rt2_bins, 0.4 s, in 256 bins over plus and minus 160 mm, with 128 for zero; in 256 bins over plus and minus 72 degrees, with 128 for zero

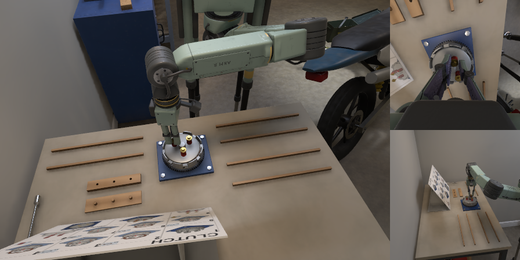R 623 -143 100, 0 0 -100, -100 1 0, 17. Base. Camera 1059 -29 661, -63 -7 -77, -7 100 -4

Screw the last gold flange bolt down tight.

0 128 128 127 128 128 131 254 128 128 128
